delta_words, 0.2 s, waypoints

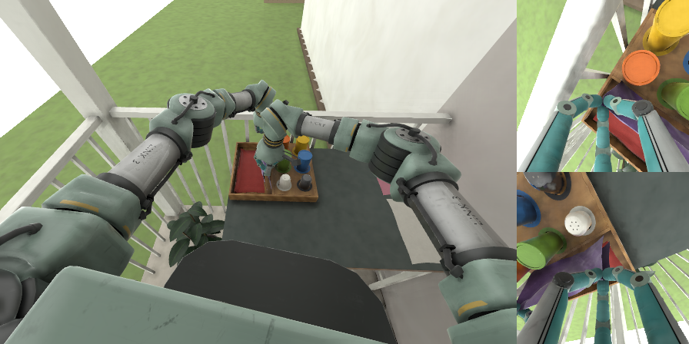R 29 546 444, -9 99 10, -88 -4 -47, 2, tips 0 -9 145, 7 4 144, -9 5 144. L 37 546 665, 12 90 42, 85 13 -50, 3, tips 0 10 145, 9 -5 146, -7 -4 145. Base. Head 12 52. Camera 707, 0 79 62, 100 0 0

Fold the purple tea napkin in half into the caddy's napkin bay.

R left 1 down 18 tipaway 0 close 2t500508496i489495494m512493493 L left 2 down 19 tipaway 0 close 3t500490495i485509490m515508491 B500500500 E501500
